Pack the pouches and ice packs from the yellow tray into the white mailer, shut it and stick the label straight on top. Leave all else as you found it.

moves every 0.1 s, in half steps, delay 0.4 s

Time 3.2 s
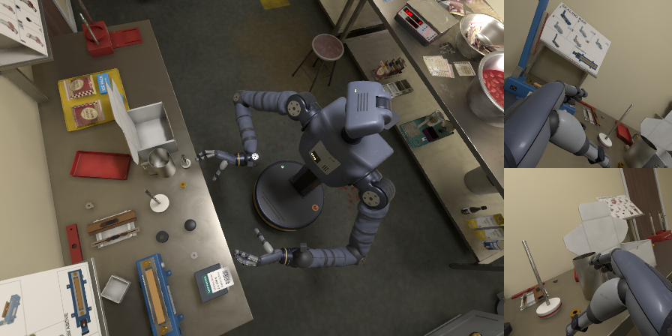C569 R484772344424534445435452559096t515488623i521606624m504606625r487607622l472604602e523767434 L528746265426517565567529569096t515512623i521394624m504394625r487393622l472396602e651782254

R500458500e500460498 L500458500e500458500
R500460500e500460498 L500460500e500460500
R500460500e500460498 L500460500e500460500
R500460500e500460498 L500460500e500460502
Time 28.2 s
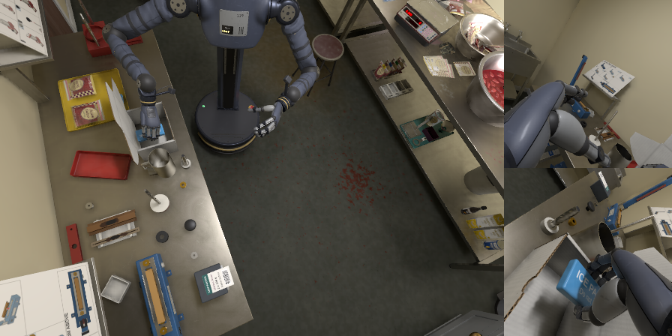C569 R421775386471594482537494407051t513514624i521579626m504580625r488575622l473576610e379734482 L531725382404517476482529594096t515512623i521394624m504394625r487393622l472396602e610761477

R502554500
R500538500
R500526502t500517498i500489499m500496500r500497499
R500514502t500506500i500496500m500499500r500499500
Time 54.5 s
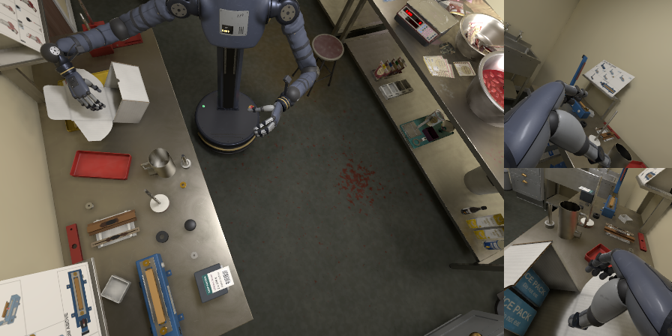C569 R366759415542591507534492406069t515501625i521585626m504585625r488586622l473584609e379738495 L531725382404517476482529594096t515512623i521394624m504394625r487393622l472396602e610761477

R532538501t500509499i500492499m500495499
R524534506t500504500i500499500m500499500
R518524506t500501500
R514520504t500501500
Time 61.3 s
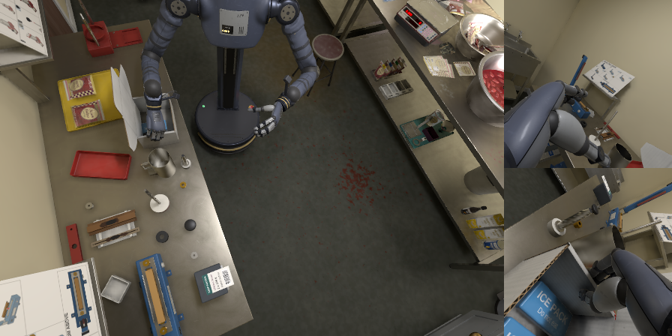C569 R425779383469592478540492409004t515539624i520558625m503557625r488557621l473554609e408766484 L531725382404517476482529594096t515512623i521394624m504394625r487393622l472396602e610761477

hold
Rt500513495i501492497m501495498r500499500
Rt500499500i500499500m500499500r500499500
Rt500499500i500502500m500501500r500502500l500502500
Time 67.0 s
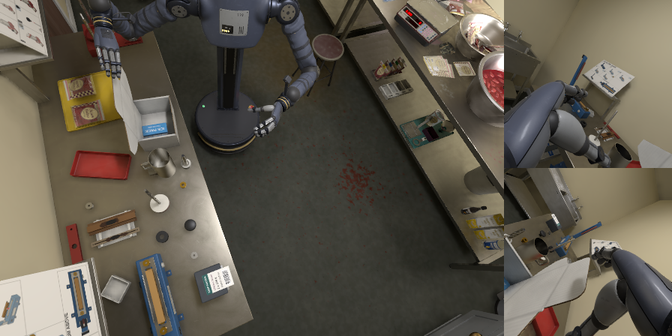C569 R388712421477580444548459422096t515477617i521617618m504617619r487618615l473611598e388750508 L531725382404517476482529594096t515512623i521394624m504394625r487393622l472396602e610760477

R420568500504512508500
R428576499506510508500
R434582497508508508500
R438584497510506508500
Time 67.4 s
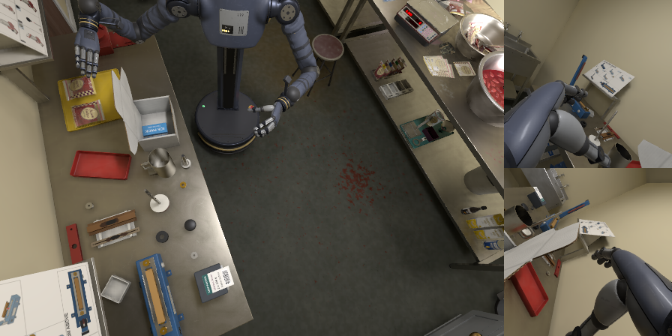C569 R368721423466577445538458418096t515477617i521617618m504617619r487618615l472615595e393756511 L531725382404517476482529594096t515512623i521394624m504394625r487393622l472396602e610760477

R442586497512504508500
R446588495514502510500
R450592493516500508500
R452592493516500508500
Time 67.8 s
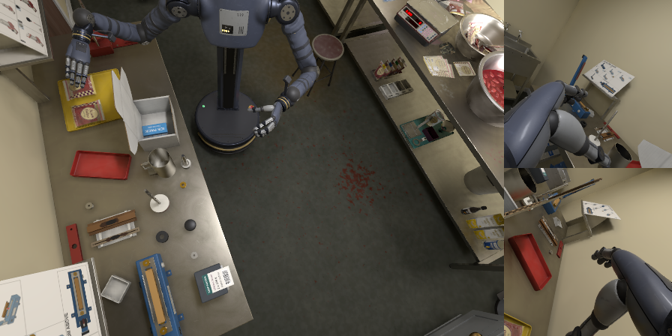C569 R352737423458577451534464413096t515477617i521617618m504617619r487618615l472615594e397759514 L531725382404517476482529594096t515512623i521394624m504394625r487393622l472396602e610760477

R454594495516500508500
R458594495518498508500
R462590493518498506500
R466584493516498506500
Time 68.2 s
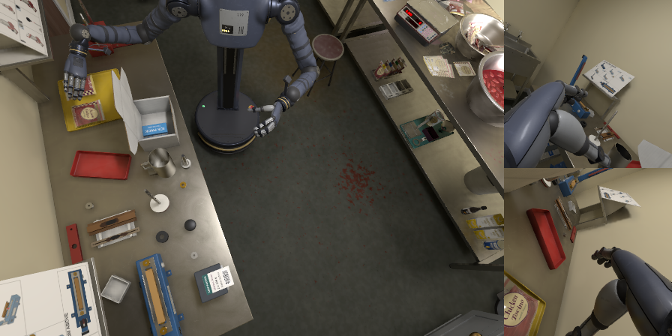C569 R340757423454579460535475410096t515477617i521617618m504617619r487618615l472615594e397759514 L531725382404517476482529594096t515512623i521394624m504394625r487393622l472396602e610760477

R472570493514498506500
R480552496510498504500
R490528498506500502500
R498508500502500500500
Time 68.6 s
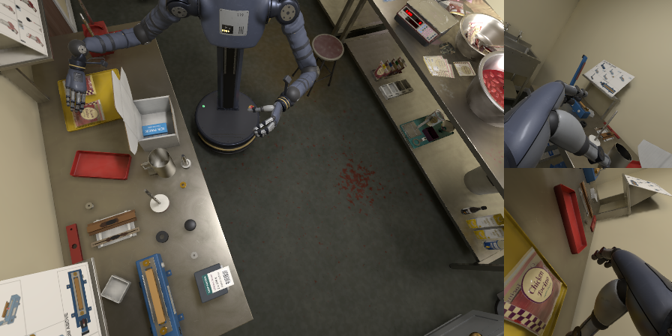C569 R331777422450581470537489408096t515477617i521617618m504617619r487618615l472615594e396758512 L531725382404517476482529594096t515512623i521394624m504394625r487393622l472396602e610760477

hold
hold
R500520502
R498544504
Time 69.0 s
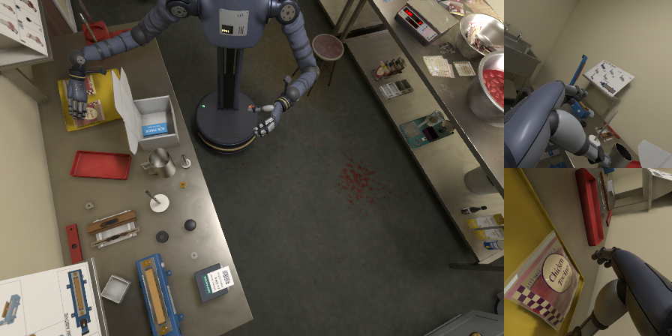C569 R327786421448582475538496408096t515477617i521617618m504617619r487618615l472615594e395757510 L531725382404517476482529594096t515512623i521394624m504394625r487393622l472396602e610760477

R498552502
R500548502
R502538502
R502528502
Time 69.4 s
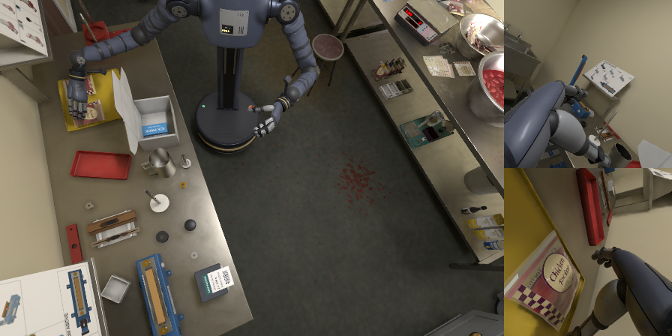C569 R327789422449582475539496408096t515477617i521617618m504617619r487618615l472615594e396758510 L531725382404517476482529594096t515512623i521394624m504394625r487393622l472396602e610760477

R500514500
hold
R498500506
R494500514
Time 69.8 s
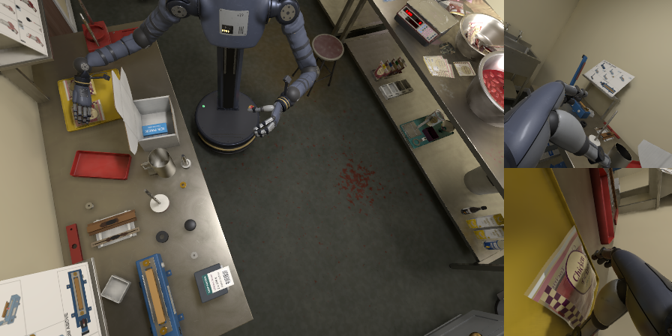C569 R327798422449582475538496408096t515477617i521617618m504617619r487618615l472615594e397760508 L531725382404517476482529594096t515512623i521394624m504394625r487393622l472396602e610760477

R492500518i501498500
R494500518
R496500512
R498502504i500498501
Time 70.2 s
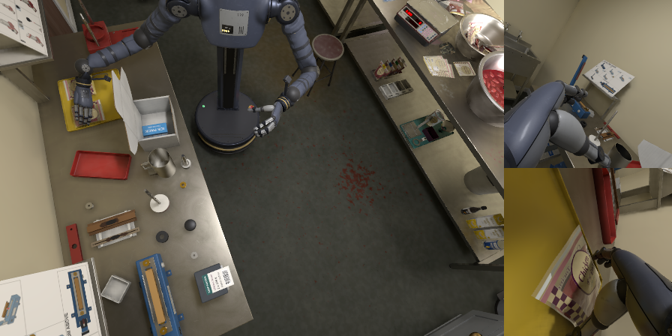C569 R327799423449582475539496408096t515477617i521618617m504617619r487618615l472615594e398760509 L531725382404517476482529594096t515512623i521394624m504394625r487393622l472396602e610760477

R502502494
R504502486
R504504490
R502506496
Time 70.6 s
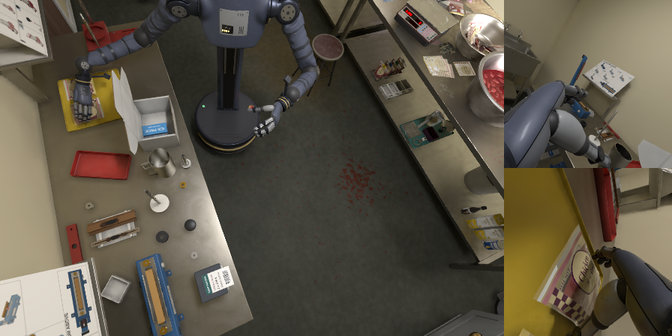C569 R326799426449582475539496408096t515477617i521617617m504617619r487618615l472615594e398760510 L531725382404517476482529594096t515512623i521394624m504394625r487393622l472396602e610760477

R500506500i500501500
R500506500
hold
hold
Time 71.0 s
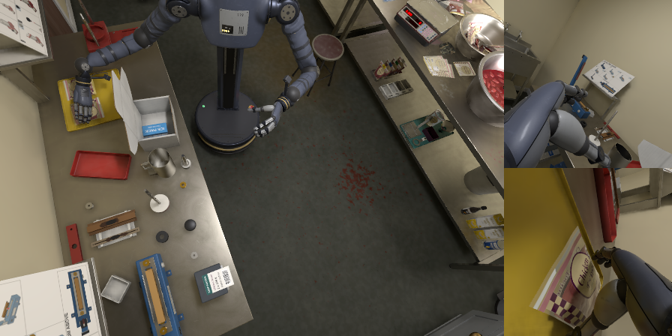C569 R326800424449582475538496408096t515477617i521616618m504617619r487618615l472615594e398760509 L531725382404517476482529594096t515512623i521394624m504394625r487393622l472396602e610760477

R500500500t500502502i500496503m500496503r500495503l500496503
Rt500511507i500489507m500489507r500489506l500490508
Rt500503502i500498501m500499500r500494503l500495504
Rt500506502i500497500m500501498
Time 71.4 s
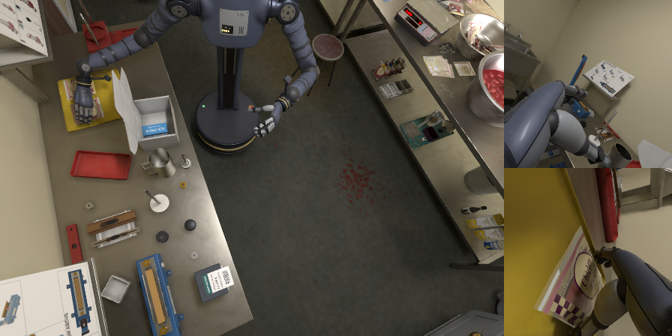C569 R326801424449582475539496408096t515477617i521617617m504617619r487618615l472615594e398760509 L531725382404517476482529594096t515512623i521394624m504394625r487393622l472396602e610760477

Rt501511502i500496500m500501497
Rt501509502i500495501
Rt501511503i500491504m500495502r500497502l500497502
Rt502509503i499489505
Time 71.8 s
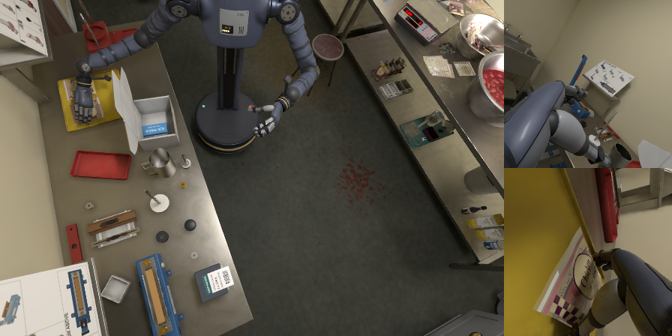C569 R326801424448582475539496408096t515478619i521615620m504613622r487610620l472608600e398760509 L531725382404517476482529594096t515512623i521394624m504394625r487393622l472396602e610760477

Rl500497502
hold
Rm500499501
hold
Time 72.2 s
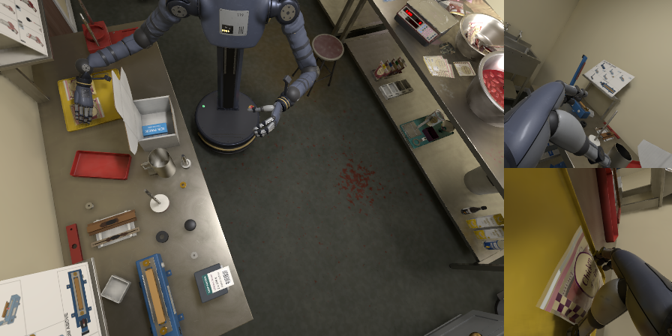C569 R326801424448582475538496408096t514483620i521615619m504613621r487610620l472607600e398760509 L531725382404517476482529594096t515512623i521394624m504394625r487393622l472396602e610760477

R504496502e506506500
R510490504i499491503m500497500
R526490511
R544492517
R556496523t499503501i499490504
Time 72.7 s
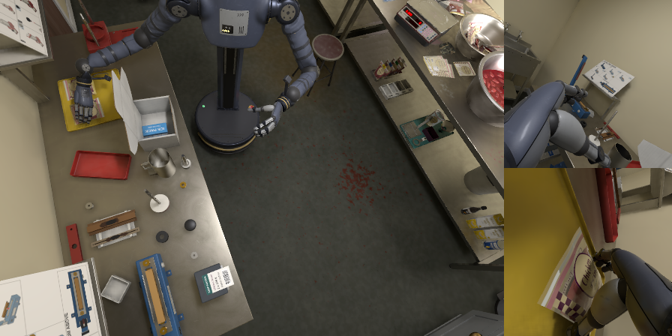C569 R326801424448582475538496408096t514486621i521613620m504611622r487608621l472605602e398761509 L531725382404517476482529594096t515512623i521394624m504394625r487393622l472396602e610760477

R557496525
R559498525
R558500523t498506501i500490503m500499501r500498501l500498501
R546502519
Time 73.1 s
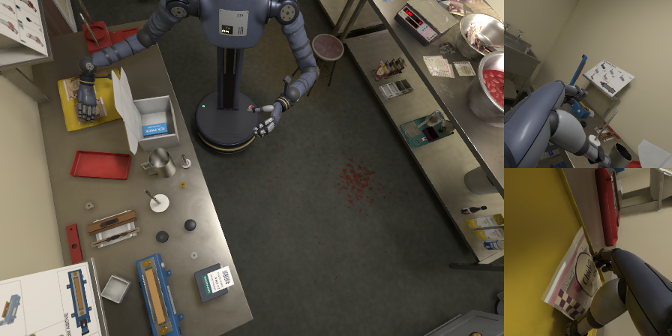C569 R333800426449582475538496408096t516487622i521613620m504609622r487608621l472605602e403764515 L531725382404517476482529594096t515512623i521394624m504394625r487393622l472396602e610761477

R532504515t498504501i500493503
R518502506t500501500i499498501r500501500l500501499
Rt501498500i499501500m500502499r500503499l500503499
Rt501497499i499502499m500503498r500504498l500504498
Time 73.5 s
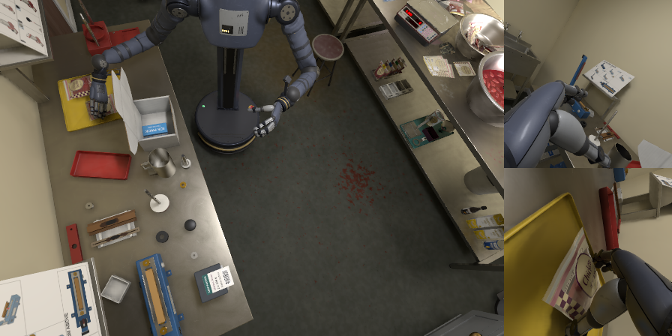C569 R345800431448582475538496408096t516487622i521611621m504608623r487607621l472604602e411767523 L531725382404517476482529594096t515512623i521394624m504394625r487393622l472396602e610760477

Rt500496498i500503498m500505497r500505497l500505497
Rt499496497i500504496m500505496r500505497l500504497
Rt501492495i500506495m500507496r500508495l500508493
Rt499493496i500504497r500508495
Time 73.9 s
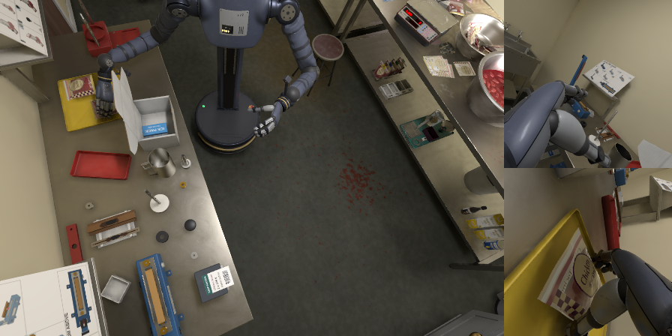C569 R349800432448582475538496408096t517485621i521613621m504609622r487608621l472605601e413767525 L531725382404517476482529594096t515512623i521394624m504394625r487393622l472396602e610760477

Rm500504499
Rm500502500l499503497
Rm500502500l499503497
hold
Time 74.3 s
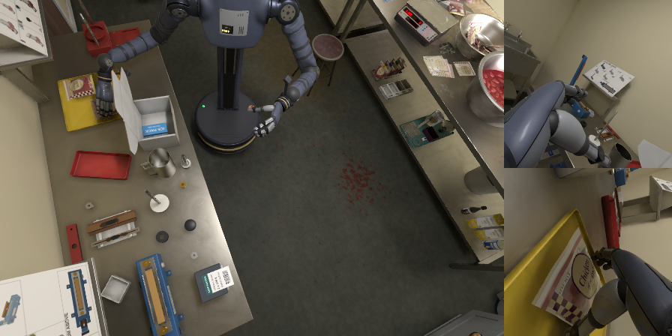C569 R349800432449582475538496408096t517478617i521618617m504616618r487616617l473611598e413767525 L531725382404517476482529594096t515512623i521394624m504394625r487393622l472396602e610760477

hold
R498498500504500490500t500502501m501500500r500498501l499502498
R496498500510498478500t500506502i500498501m500498500
R494498500515498472500t500501500i500499500m500499500
R494498500517500468500t500504502i500498501m500498501e457482469
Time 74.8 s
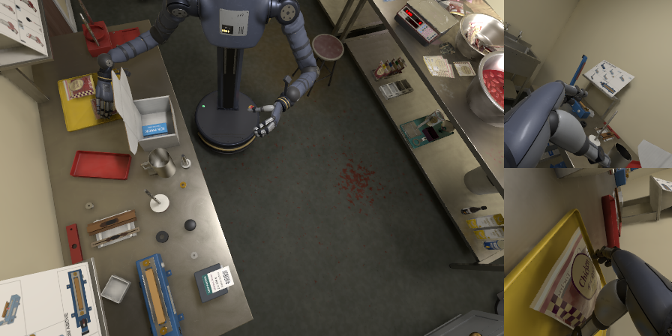C569 R349800432449582475538496408096t516475616i521619616m504619617r487620614l473613596e413767525 L531725382404517476482529594096t515512623i521394624m504394625r487393622l472396602e610761477

R494498498517500466500t500507503i500497502m500498501r500496503l499499501
R494498498517500466500t500509504i500496502r501500500l499503498
R496500498515498468500t500508503i500496502m500498501r500496503l500499501
R496502498515500470500t500494498i500501500m500501501r500502499l500503497
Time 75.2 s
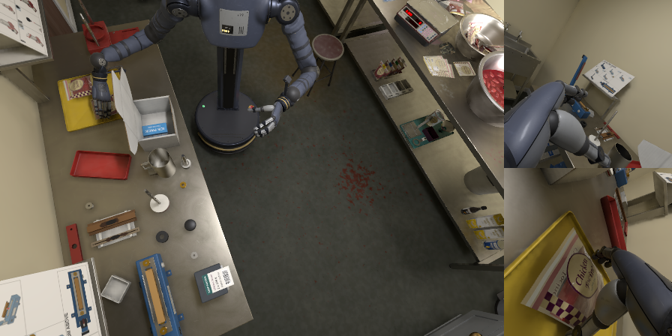C569 R348800433465592483538497408096t516478617i521617617m504618618r487618615l472612597e405764520 L531725382404517476482529594096t515512623i521394624m504394625r487393622l472396602e610761477

R496504500512500476500t500493497m500501500l500502498
R496508500508500484500t499493497m500501500
R498506500504500492500t500498499r500501499
hold
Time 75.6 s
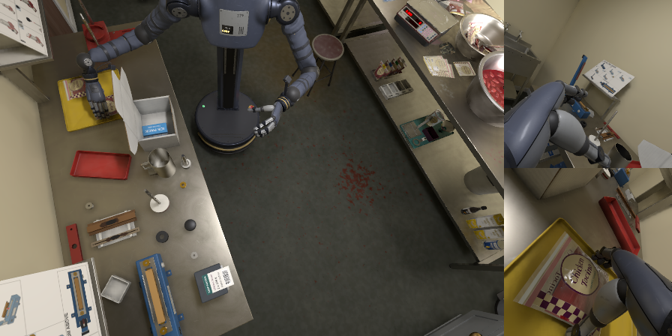C569 R348800433488599493538498408096t515481619i521616618m504617619r487615617l472612597e396759513 L531725382404517476482529594096t515512623i521394624m504394625r487393622l472396602e610761477

Rt500501500i500499500
Rt500503502i500494504m500495503r500495503l499492506
Rt500505503r500494503l500489507
Ri500499500m500495503r500494503l500491506
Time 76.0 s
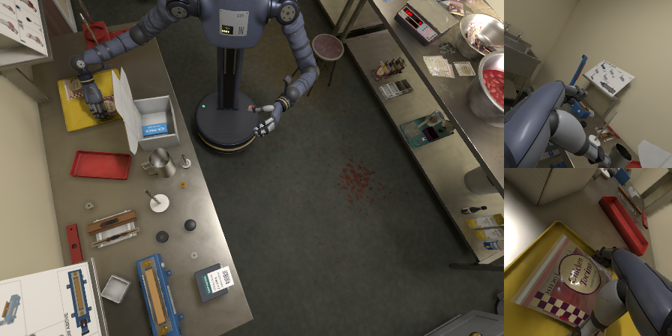C569 R348801433496600496538498408096t515476617i521618617m504618618r487618615l472612597e393757510 L531725382404517476482529594096t515512623i521394624m504394625r487393622l472396602e610761477

Rt500501500i500497501m500499500r500499500l500501500
Rt500504501i500494502
Rt500509503i500491504m500498500
Rt500511504i500491504m500497501
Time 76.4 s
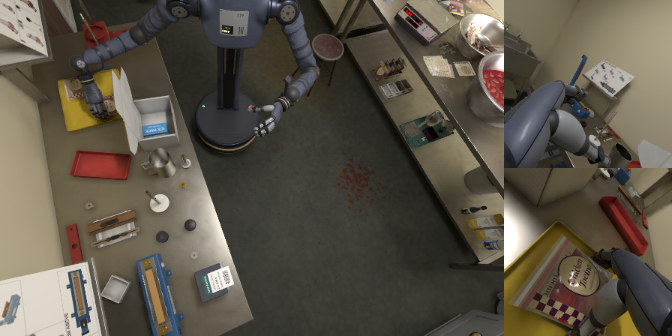C569 R348801433496600496538498408096t515478618i521615620m504615621r487614617l472602603e394757510 L531725382404517476482529594096t515512623i521394624m504394625r487393622l472396602e610761477

Rt499509503
Rt499510503i500490504m500496502r501498501l499500500
Rr500499500
Rt500508502m500496501
R500500500
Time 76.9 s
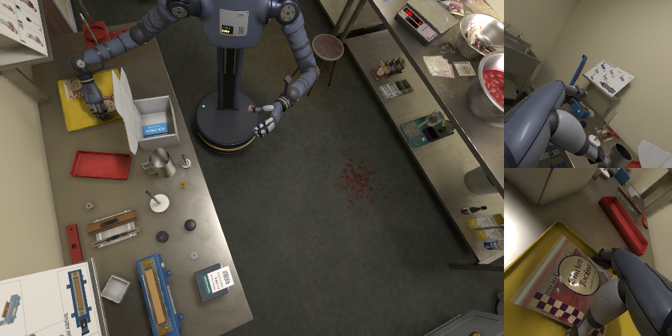C569 R348801433496600496538498408096t515482619i521613621m504613621r487614617l472604602e394757510 L531725382404517476482529594096t515512623i521394624m504394625r487393622l472396602e610761477

R504486502500498500500 L502500500
R508470510
R519454528496496500500
R533446553496494498500 L500498502
R547450573494492498500
R554460583494490498500
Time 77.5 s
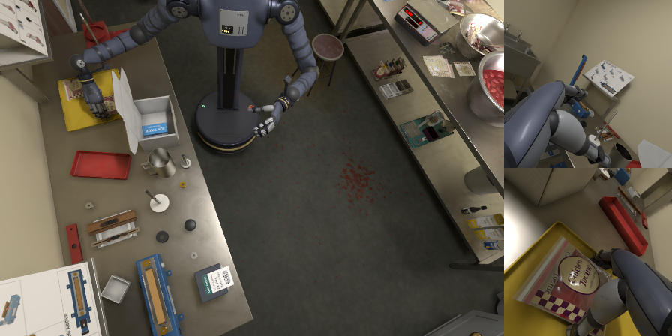C569 R348800433496600496539498408096t515485620i521611621m504612622r487614617l472603603e393756511 L531725382404517476482529594096t515512623i521394624m504394625r487393622l472396602e610761477

R558472587494488498500
R558476587492488496500
R560480587492488496500t499505501i500491503m500496501r500501500l500501500
R562482587494488496500
